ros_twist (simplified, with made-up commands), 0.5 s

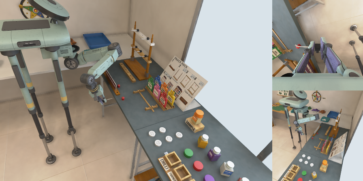R 357 -377 880, 40 5 -91, -88 28 -38, 17. Base. Camera 86 -1321 1772, 39 68 -62, 90 -43 9

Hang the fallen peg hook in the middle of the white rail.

twist: {linear: {x: 0.142, y: 0.131, z: 0.133}, angular: {x: -0.36, y: -0.18, z: 0.49}}
gripper: {position: 0.000}
cmd_vel: {linear: {x: 0.000, y: 0.000}, angular: {z: 0.000}}
